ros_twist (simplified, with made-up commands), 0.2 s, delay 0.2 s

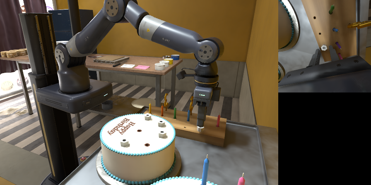R 688 -13 72, -1 -1 -100, -13 99 0, 32. Base. Camera 825 -585 378, -52 78 -35, 84 54 -2

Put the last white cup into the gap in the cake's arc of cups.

twist: {linear: {x: -0.004, y: -0.002, z: -0.020}, angular: {x: 0.00, y: 0.00, z: 0.00}}
gripper: {position: 0.032}
cmd_vel: {linear: {x: 0.000, y: 0.000}, angular: {z: 0.00}}
